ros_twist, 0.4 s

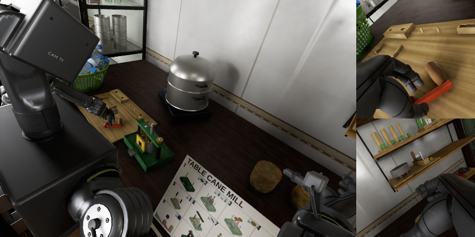R 340 -440 496, 81 47 -33, 53 -84 10, 81, tips 13 -10 103, 18 89 104, 3 90 105, -11 90 102, -24 88 86. L 435 401 51, 16 -11 -98, -64 -77 -2, 25, tips 11 -20 103, 21 -58 106, 5 -58 106, -9 -34 55, -18 -32 50. Base. Camera -15 -360 752, 66 46 -59, 65 -75 14

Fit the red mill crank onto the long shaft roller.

right_twist: {linear: {x: 0.000, y: 0.000, z: 0.000}, angular: {x: 0.00, y: 0.00, z: 0.00}}
right_gripper: {position: 0.081}
right_thumb: {thumb_x: 0.000, thumb_y: 0.000, thumb_z: 0.000}
right_index: {index_x: 0.000, index_y: 0.000, index_z: 0.000}
right_middle: {middle_x: 0.000, middle_y: 0.000, middle_z: 0.000}
right_ring: {ring_x: 0.000, ring_y: 0.000, ring_z: 0.000}
right_little: {little_x: 0.000, little_y: 0.000, little_z: 0.000}
left_twist: {linear: {x: 0.005, y: -0.004, z: -0.039}, angular: {x: -0.01, y: 0.00, z: 0.01}}
left_gripper: {position: 0.025}
left_thumb: {thumb_x: 0.003, thumb_y: -0.002, thumb_z: 0.002}
left_index: {index_x: 0.000, index_y: 0.000, index_z: 0.000}
left_middle: {middle_x: 0.000, middle_y: 0.000, middle_z: 0.000}
left_ring: {ring_x: 0.000, ring_y: 0.000, ring_z: 0.000}
left_little: {little_x: 0.000, little_y: 0.000, little_z: 0.000}
cmd_vel: {linear: {x: 0.000, y: 0.000}, angular: {z: 0.000}}
